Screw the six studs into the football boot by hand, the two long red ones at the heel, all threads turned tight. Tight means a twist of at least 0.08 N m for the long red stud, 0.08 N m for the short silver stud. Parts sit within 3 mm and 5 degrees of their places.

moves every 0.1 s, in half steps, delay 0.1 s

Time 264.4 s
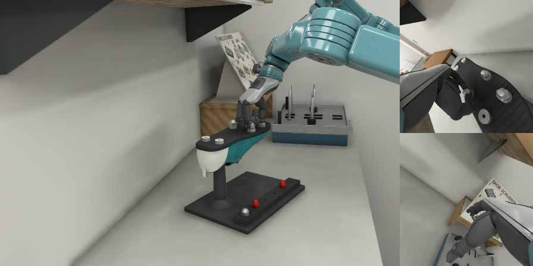C517 R584529581500600500412500547096t515488623i521606624m504606625e661515603 L532568490500600500574500567005t518468606i518439607m506457569e563509436

L498502500500572500500m500500497
L498502498500598498500
L496502499500612498500m500500497e507512397
L496502501500616500500
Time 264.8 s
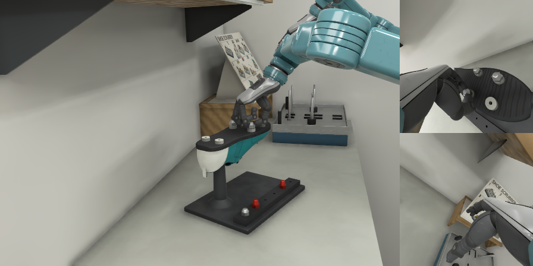C517 R584529581500600500412500547096t515488623i521606624m504606625e661515603 L532568490501600500598499519005t518468606i518439608m506457566e563510425

L496502501500616500500
L498504500502612500500m500499499e515538416
L498502502502608500500
L498502502502602500500
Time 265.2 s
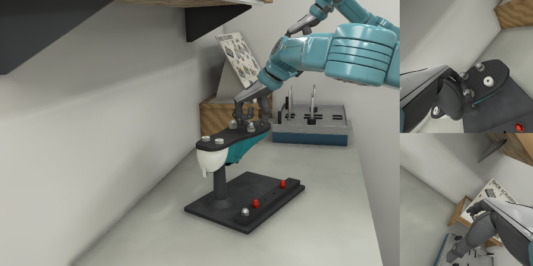C517 R584529581500600500412500547096t515488623i521606624m504606625e661515603 L532568490501600500581499442005t518468606i518439608m506456564e565515406

L498502502500596500500m500499499
L498502502500594500500t500498499i500503499
L499502504500594502500t500501500i500501500m500501500e482548522
L498502502502572502500i500499500m500501501
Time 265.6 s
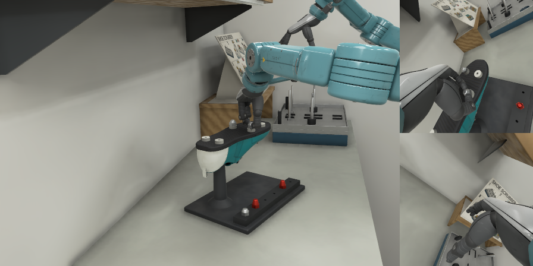C517 R584529581500600500412500547096t515488623i521606624m504606625e661515603 L531568491500600499526499403006t518468606i518439608m506455563e565522401

L498504500502504500500t500502500i500498500
L500502498500438498500t500503500i500497499
L502500498500408500500t499504501i499496500
L502498498500402500500t499505500i499494500m500500504
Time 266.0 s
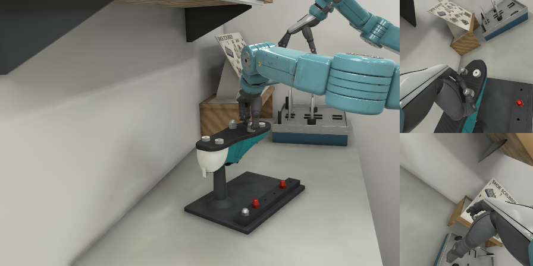C517 R584529581500600500412500547096t515488623i521606624m504606625e661515603 L531569490500600500533500406009t518471606i518437608m506456564e564526402

L500500500500400500500t499503500m500500506
L500500500500394500500m500500506
L502500500500388500500m500500506
L502498500500384500500m500500505e483466583
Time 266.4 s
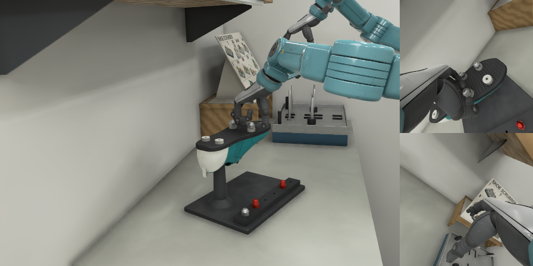C517 R584529581500600500412500547096t515488623i521606624m504606625e661515603 L531569490501600500588499452015t517475607i517432608m506456570e564521404

L502500500500382500500t501495500i501505500
L502498500498382502500
L504500501498390500500i500505500e495478603
L504502501498404498500t499501500i500503500e508462596
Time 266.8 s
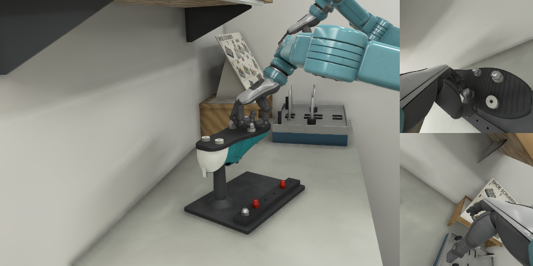C517 R584529581500600500412500547096t515488623i521606624m504606625e661515603 L532569490500600500595500532010t518471607i518436608m506457574e561516422

L502500500500444500500t499500499i500502499e513460559
L500500500500506500500t500497498i501504498m500500497
L498500498500562500500t501495498i501505498
L498500498500598500500i501505498m500500497
